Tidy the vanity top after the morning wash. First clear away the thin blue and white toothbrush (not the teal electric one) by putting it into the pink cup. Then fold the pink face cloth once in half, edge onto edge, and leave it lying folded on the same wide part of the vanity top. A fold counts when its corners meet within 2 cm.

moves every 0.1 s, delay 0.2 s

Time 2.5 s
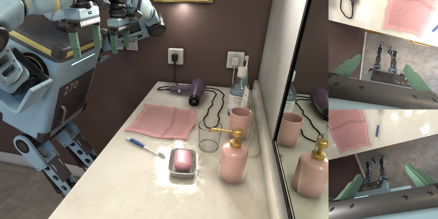C528 R441550438500600500473500404110e402523377 L454567513500600500474500403110e488548570

hold
R502504499500501500500 L498501499501501501500
R506509498500502500491 L494503498501501502500e499497498
R512519496500503500500 L488507495502502504500e498493498
R517529495500505500493 L483511492504504506500e498491494
R521536494500507500500 L479512491505505508500e498491490
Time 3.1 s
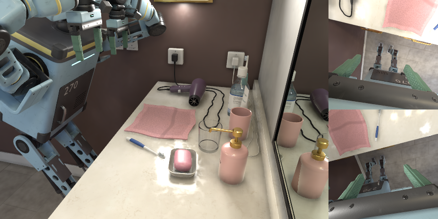C528 R443553437500600500471500404101e403524377 L452568512498600502473501404110e488547569

R524540492500507500493 L478513490504505508500e498491491
R525542492500507500500 L482511492503505507500e498493491
R526542493500508499492 L488507495503503505500e498494493
R526543493500508499500 L493504497502501503500e499496497
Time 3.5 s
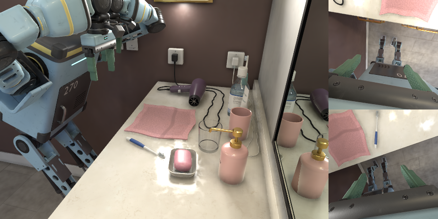C528 R452569434499600500462500407087e407530374 L443573508488599509465504406110e487543566

R525542493500508500493
R525541492500508500500
R525542492500507499493
R525541493500507499500e513514502
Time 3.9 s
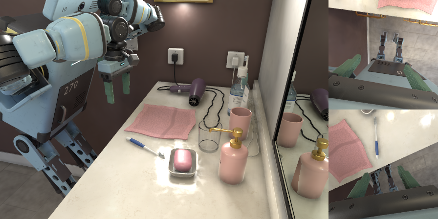C528 R463588431499600500451500413072e412538373 L440574507484598511463505407110e487541564

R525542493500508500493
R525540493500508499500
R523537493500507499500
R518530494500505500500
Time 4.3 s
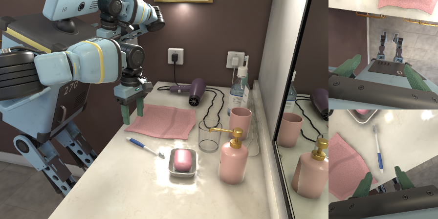C528 R474607427499600500441500419058e419545374 L440574507484598511464505407110e487541564

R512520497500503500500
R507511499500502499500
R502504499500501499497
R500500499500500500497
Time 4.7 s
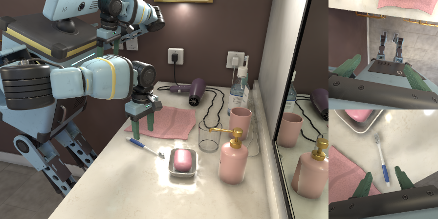C528 R481619425499600500435500424058e424552375 L440574507484598511464505407110e487541564

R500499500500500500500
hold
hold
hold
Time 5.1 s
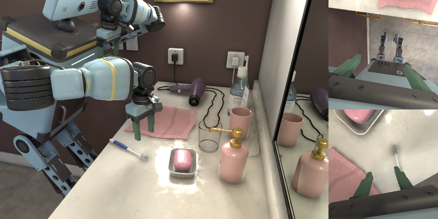C528 R482619425500600500435500424055e424552375 L440574507484598511464505407110e487541564

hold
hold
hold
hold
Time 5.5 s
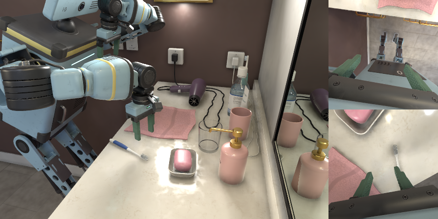C528 R482619425500600500435500424055e424552375 L440574507484598511464505407110e487541564

R493503496500500500497
R486507491500499500486
R480514486500498500500e483503487
R477520484500497500489
R482522488
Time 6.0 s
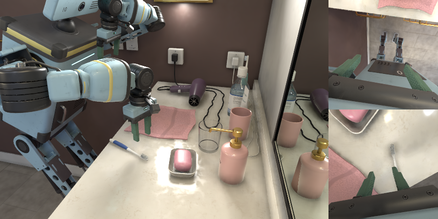C528 R479621424500600500436500424041e422553373 L440574507484598511464505407110e487541564

R489523493500499500500
R495521497
R499516499
R500511500
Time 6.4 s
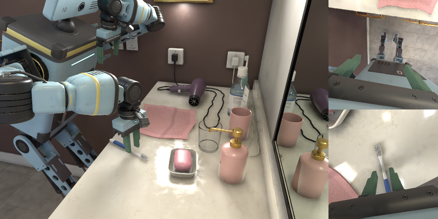C528 R471630418500600500438500422030e415557368 L440574507484598511464505407110e487541564

R500512500500500500470
hold
hold
hold
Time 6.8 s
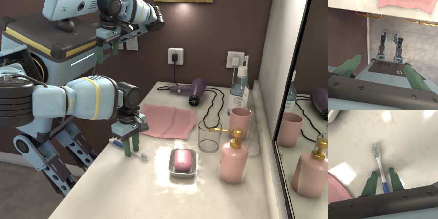C528 R470633418500600499438500422026e415558368 L440574507484598511464505407110e487541564

R501512500
hold
hold
R506507501500499500500
R512500503500498499500
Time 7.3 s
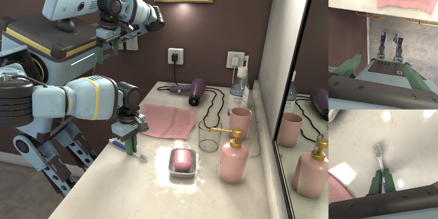C528 R470633418500600500438500421009e415558368 L440574507484598511464505407110e487541564

R523487505499497496500
R529472506497497496500
R532464508496496495500e518479516
R535462508495495493500e518479518
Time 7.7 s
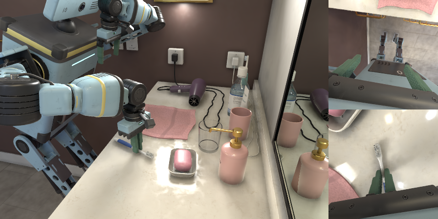C528 R477629419503600498441500419009e418558370 L440574507484598511464505407110e487541564

R538463507494495490500e517480519
R540464507493495488500
R540465508493495488500
R540466508493495487500
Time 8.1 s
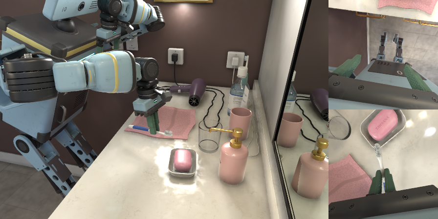C528 R493612422515598491447500415009e426549377 L440574507484598511464505407110e487541564

R542467508492495486500
R544468509492495486500
R544471509493495485500
R545472510493494484500e512490521
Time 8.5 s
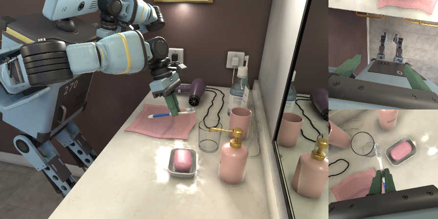C528 R512597426535592482453500412009e432542386 L440574507484598511464505407110e487541564

R546474510493494484500
R547476510494494484500
R546479511494494484500
R546482511494494484500
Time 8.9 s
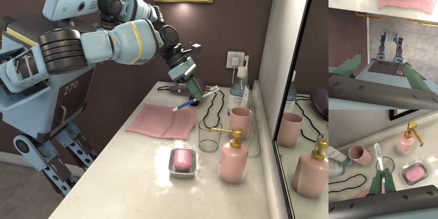C528 R532585430556579476461500408009e439539396 L440574507484598511464505407110e487541564

R546486511495494484500
R546488511495493483500
R546491511495493483500
R545494511496494483500
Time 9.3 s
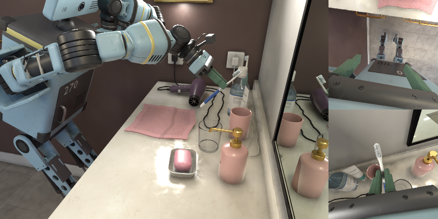C528 R552578435575561476470500405009e445541405 L440574507484598511464505407110e487541564

R543497511497495484500
R539498510497495485500
R529500508498496489500
R518501505499497493500
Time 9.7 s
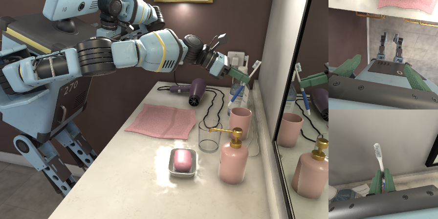C528 R572575439589540480478500402009e452548416 L440574507484598511464505407110e487541564

R508500501499498496500
R502501500
hold
hold
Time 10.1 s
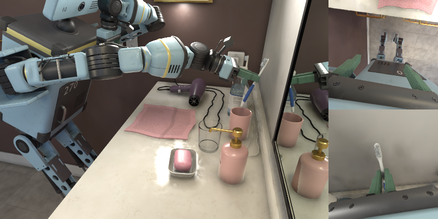C528 R578574441594531482482499402009e455553423 L440574507484598511464505407110e487541564

R499506500
R499512500
R498521500
R497529500
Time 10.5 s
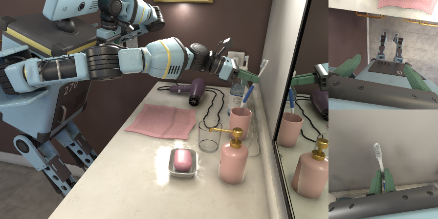C528 R578576441593531483482500402009e455554422 L440574507484598511464505407110e487541564

R496535500
R496535501
R497534501
R497530501
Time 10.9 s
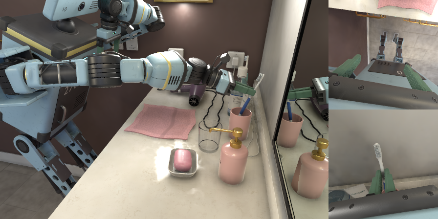C528 R577589441593531483482500402009e456559420 L440574507484598511464505407110e487541564

R497522500
R498516499
R499510500
R499506501501500500521
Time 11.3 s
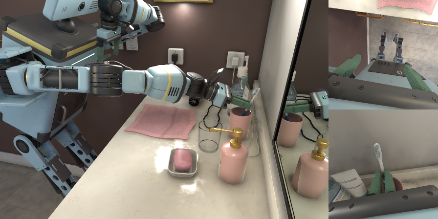C528 R576601442594531482482500402009e456566419 L440574507484598511464505407110e487541564

hold
hold
R500500500
hold
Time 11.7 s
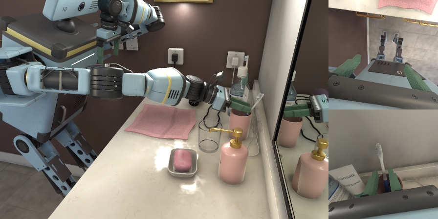C528 R575603442594531483482500402030e456567419 L440574507484598511464505407110e487541564

hold
R496498501
R489494502
R480489504500500501500e494481484
R472488508500500502500
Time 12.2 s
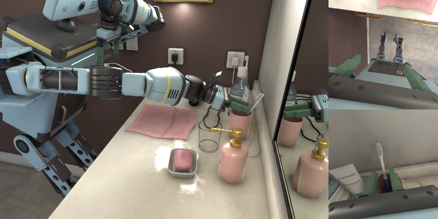C528 R574602442594531483482500402030e456567418 L440574507484598511464505407110e487541564

R467491515500501506500
R464496523500501510503
R462499531501501514500
R459503536501502517500
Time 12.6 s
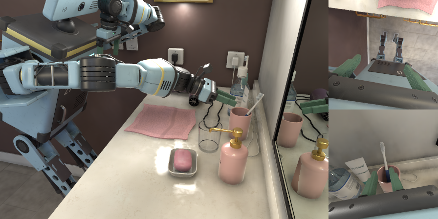C528 R561598447591536482481499402030e453558411 L440574507484598511464505407110e487541564

R458505539501502519500
R457505540501502520500
R457504540501502519500
R457504539501502519503
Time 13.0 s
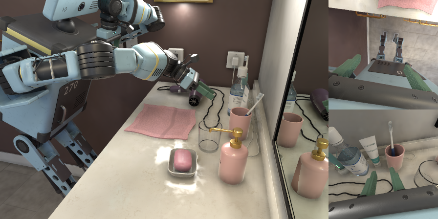C528 R544599463579558481479496402033e452550414 L440574507484598511464505407110e487541564

R457506538502502519500
R457508537503502519500
R456511534504502518500
R454515532505501518500
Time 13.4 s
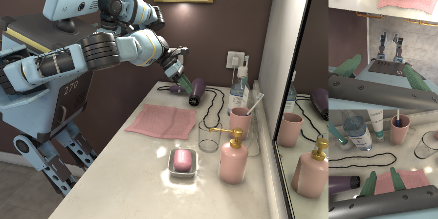C528 R525601480559578481478493403036e453546423 L440574507484598511464505407110e487541564

R453518529506501518500
R454520527507502518503
R454520527507502518500
R454520527506502518500
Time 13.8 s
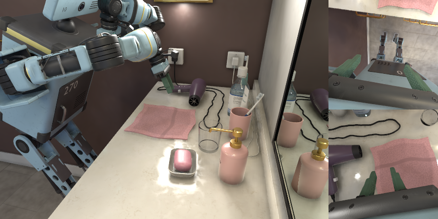C528 R505608494536593487478495403036e455548430 L440574507484598511464505407110e487541564

R456518526506502517500
R458517524506502516500
R469512518505502512500e502510505
R480508512503501508500
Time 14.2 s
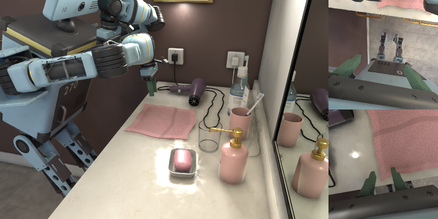C528 R485616506510599496475499403039e457555434 L440574507484598511464505407110e487541564

R491504506
R498501502501500501500
hold
hold
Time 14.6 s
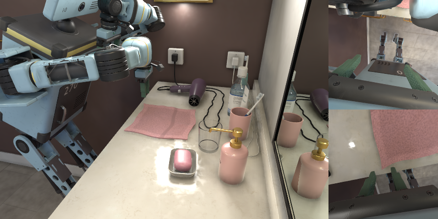C528 R477619510500600500474500403039e458558436 L440574507484598511464505407110e487541564

R500504500
R500509500500500500496
R500515500
R501519500500500500494
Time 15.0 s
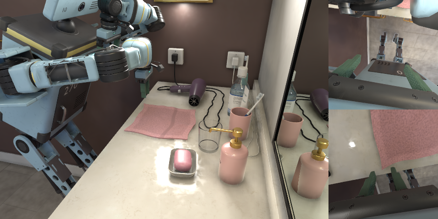C528 R477620510500600500474500403039e458559436 L440574507484598511464505407110e487541564

R501520500
R500519500
R500515500
R500511500
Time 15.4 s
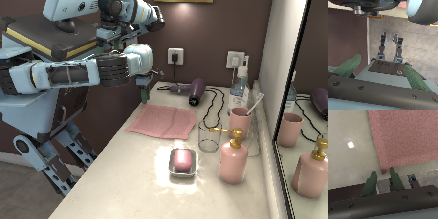C528 R477628510500600500474500403033e459563436 L440574507484598511464505407110e487541564

R500507500
R500504500
R500504500
hold
hold
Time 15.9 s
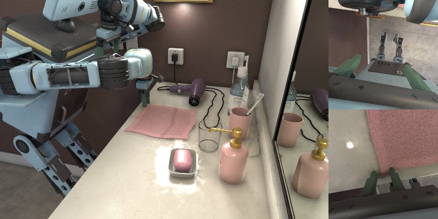C528 R477632510500600500474500403033e459566436 L440574507484598511464505407110e487541564

R500503499500500500493
R499503498500500500486
R499503497
R499503497501500501490
R499503496500500501491
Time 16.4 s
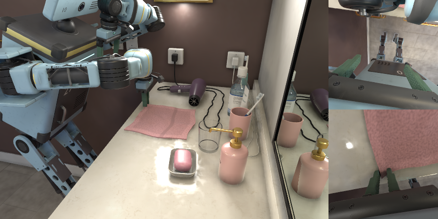C528 R477632510500600499474500403019e459565436 L440574507484598511464505407110e487541564

R499503496500500500495
R499503495500500500495
R499503495
hold
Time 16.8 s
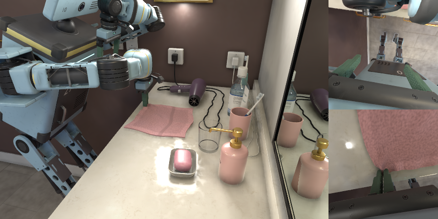C528 R477632508500600500474500403004e459565435 L440574507484598511464505407110e487541564

R499502498
R498498496500500500490
R497492493
R496483488
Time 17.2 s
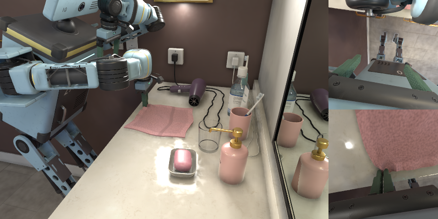C528 R476632507500600500474500403005e459565433 L440574507484598511464505407110e487541564

R495475484
R494471480502500500500
R493472477505500500500
R493473475507500499500
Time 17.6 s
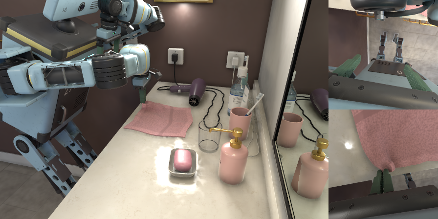C528 R475623501501600501475501403004e458561428 L440574507484598511464505407110e487541564

R492475474509500498500
R491478473510500498500
R490482472510500498500
R490488472509500498500e477501458
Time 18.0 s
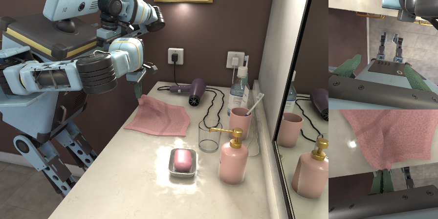C528 R471612490503599512475513404004e452557411 L440574507484598511464505407110e487541564

R491493473507500498500
R492497479505500499500
R495500486504500500500
R498500494
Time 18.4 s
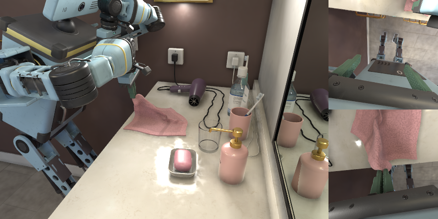C528 R467607478507597524475525406004e443558393 L440574507484598511464505407110e487541564

hold
hold
hold
R499504499502501499500
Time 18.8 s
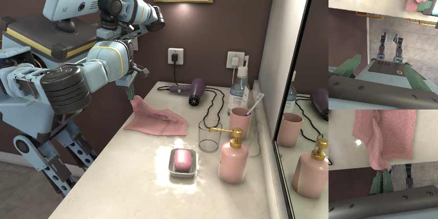C528 R466607475506596527476527407004e439559388 L440574507484598511464505407110e487541564

R498509498504501499500
R496514494507500498500
R496518490509500497500
R495521487511500497500
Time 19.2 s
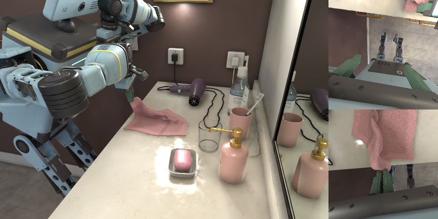C528 R465609475508595530475531408004e438561386 L440574507484598511464505407110e487541564

R495522486511500498500
R495520487509500498500
R496517489508500498500
R498512492506500498500
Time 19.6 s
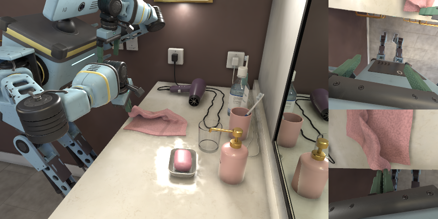C528 R463619469512589544477546414004e428572375 L440574507484598511464505407110e487541564

R498508495504500499500
hold
R500501500501500500500
hold
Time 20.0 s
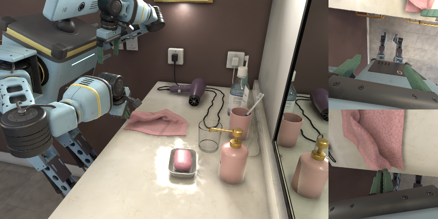C528 R462623466514585551478552418004e419578370 L440574507484598511464505407110e487541564

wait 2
R500502499
R499504497
R498507494e494499497
R498508493
